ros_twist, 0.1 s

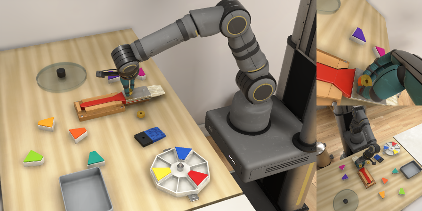R 437 -151 48, 1 1 -100, -42 -91 -1, 18, tips 12 24 104, 18 55 105, 3 55 104. Base. Camera 716 878 843, -27 -73 -63, -94 35 0

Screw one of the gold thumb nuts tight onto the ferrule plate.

twist: {linear: {x: 0.004, y: -0.005, z: -0.002}, angular: {x: 0.05, y: 0.07, z: -1.16}}
gripper: {position: 0.003}
thumb: {thumb_x: -0.011, thumb_y: -0.025, thumb_z: 0.004}
index: {index_x: 0.005, index_y: 0.021, index_z: 0.013}
middle: {middle_x: 0.000, middle_y: 0.000, middle_z: 0.000}
cmd_vel: {linear: {x: 0.000, y: 0.000}, angular: {z: 0.00}}
